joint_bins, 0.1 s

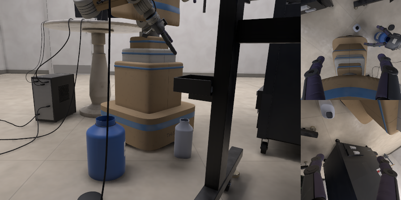R joints 15 47 -18 130 -69 -17 -2, 309 -160 577, 21 67 -72, -66 64 40, 126, tips 0 -74 146, 0 74 147. L joints 146 -11 -93 97 -69 43 -66, 283 -20 822, 0 0 -100, 0 -100 0, 126, tips 0 75 146, 0 -74 147. Torso joints 230. Camera 968 -1010 547, -67 71 -22, 73 69 2

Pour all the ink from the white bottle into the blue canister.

118 128 130 128 139 125 109 255 128 128 128 128 128 128 128 128 128 128 128 128 128 255 128 128 128 128 128 128 128
